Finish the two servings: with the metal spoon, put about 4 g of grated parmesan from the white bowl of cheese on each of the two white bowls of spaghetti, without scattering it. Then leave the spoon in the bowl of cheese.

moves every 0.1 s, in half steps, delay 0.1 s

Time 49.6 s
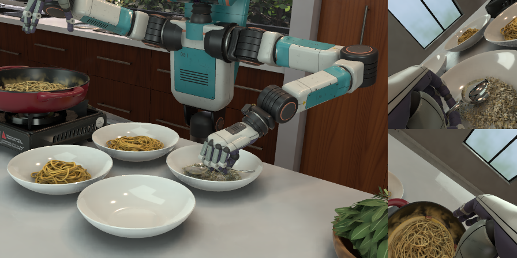C518 R410540577500600500429500430093t515490622i521603619m504605623r487605619l472601598e394529662 L517609512477597495584523549000t518468604i520451607m506470590r491467600l482468571e613554574

L499498506530488481500
L501498506531490482500
L501500506531490482500
Re500500500 L501498504531490482500e465478473
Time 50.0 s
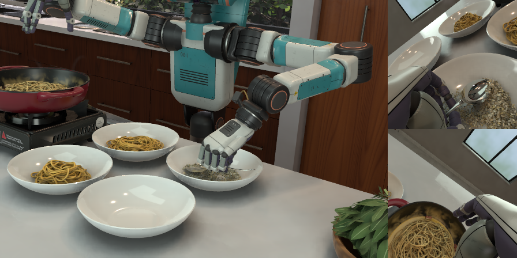C518 R410540577500600500429500430093t515490622i521603619m504605623r487605619l472601598e394529662 L518609514491598516581498558000t518468604i520451607m506470590r491467600l482468571e607551568

L502494501532490486500
L502490500533492490500
L501484494534494496500
L499474488531496503500
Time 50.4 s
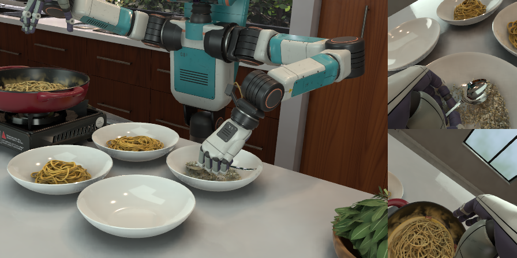C518 R410541577500600500429500430093t515490622i521603619m504605623r487605619l472601598e394529662 L518609515499593536576477561000t518468604i520451607m506470590r491467600l482468571e599547563

L495462479528498514500
L485456473525498519500
L464464476519496518500
L441476483509494512500e454492480
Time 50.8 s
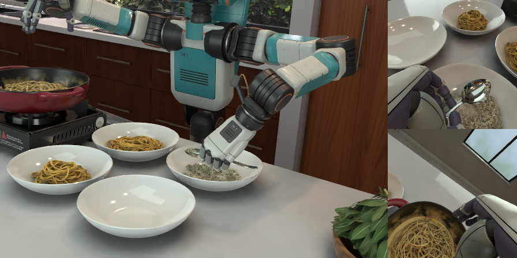C518 R410540577500600500429500430093t515490622i521603619m504605623r487605619l472601598e394529662 L517601512491581558577468556000t518468604i520451607m506470590r491467600l482468571e592546559

L420488490501490506500e449488477
L404494494499488502500e445490478
R502498500 L398498495497488503500e442490481
L396498496495488503500
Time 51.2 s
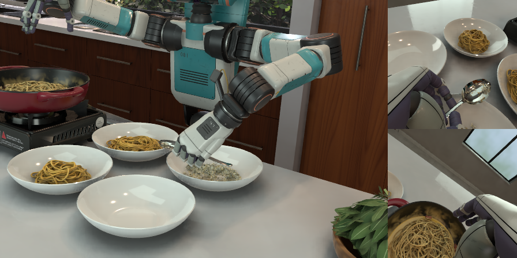C518 R410541578500600500429500430093t515490622i521603619m504605623r487605619l472601598e394529662 L500597509483577561575470559000t518468604i520451607m506470590r491467600l482468571e581545554

L398498495494488501500
L396498496496488501500
L396498496496486501500
L396498496494486501500e424490491
